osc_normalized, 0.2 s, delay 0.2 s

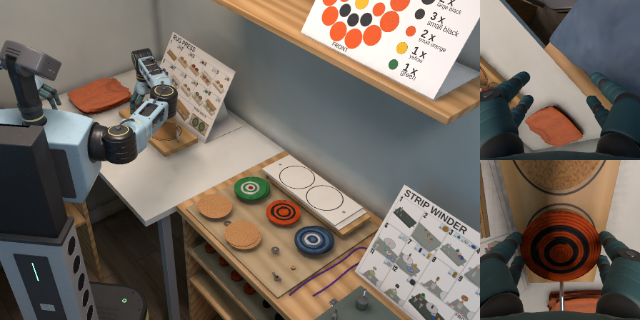R 608 -160 68, 0 0 -100, -70 71 0, 98, tips 19 -56 132, 19 58 132, -19 61 131, -19 -60 131. L 429 170 160, 4 -31 -95, 0 95 -31, 78, tips 19 47 131, 19 -47 131, -19 -47 131, -19 47 131. Base. Camera -1145 -723 1257, 78 8 -63, 12 -99 1

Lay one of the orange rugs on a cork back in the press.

[-0.007, 0.003, -0.067, 0.001, -0.011, 0.015, -0.49, 0.000, 0.000, 0.000, 0.000, 0.000, 0.000, 0.000, 0.000, 0.000, 0.000, 0.008, 0.004, 0.000, 0.000, 0.000, 0.000, 0.000, 0.000, -0.39, 0.000, 0.000, 0.000, 0.000, 0.000, 0.000, 0.000, 0.000, 0.000, 0.000, 0.000, 0.000, 0.000, 0.000, 0.000]
